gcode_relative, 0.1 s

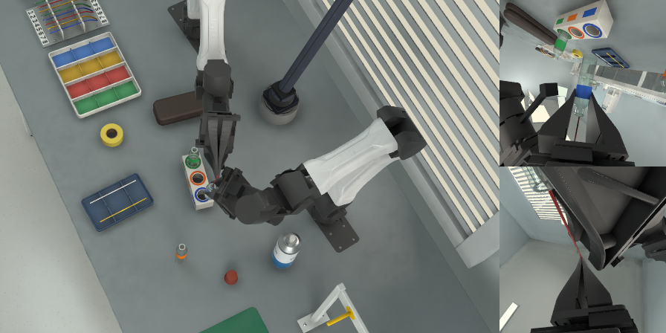R 317 172 282, 48 79 37, -85 53 -2, 1. L 307 157 149, 38 -83 -41, 86 48 -19, 24. Camera 746 647 1702, -32 -29 -90, -83 54 12

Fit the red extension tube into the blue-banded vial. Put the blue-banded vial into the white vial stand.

T1 G91 G1 X0.1 Y-2.4 Z-12.2 A-0.1 B0.2 C-0.5 S0.0
T2 G91 G1 X0.0 Y0.0 Z0.0 A0.0 B0.0 C0.0 S19.4
